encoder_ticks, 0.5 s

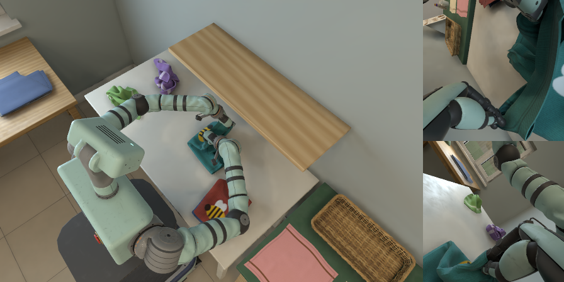R joints 61 25 -50 82 103 -54 -35, 508 91 121, 14 38 -91, -6 92 38, 0, tips 10 32 104, 18 39 104, 3 39 106. L joints 68 36 -52 75 79 -63 -33, 652 98 113, 53 23 -81, -12 97 20, 0, tips 11 -46 102, 17 -35 102, 2 -44 106. Torso joints 238. Base. Camera 65 -451 1276, 34 39 -86, 76 -65 0
2742,2331,1477,2986,3225,1437,1650,0,10,32,104,18,39,104,3,39,106,2819,2461,1451,2901,2943,1330,1673,0,11,-46,102,17,-35,102,2,-44,106,238,0,0,2048

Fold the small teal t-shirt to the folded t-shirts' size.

2684,2352,1500,2986,3287,1421,1580,0,18,67,83,15,19,91,5,26,97,2848,2393,1408,2850,2902,1283,1762,0,18,-75,82,15,-19,92,5,-28,98,238,0,0,2048
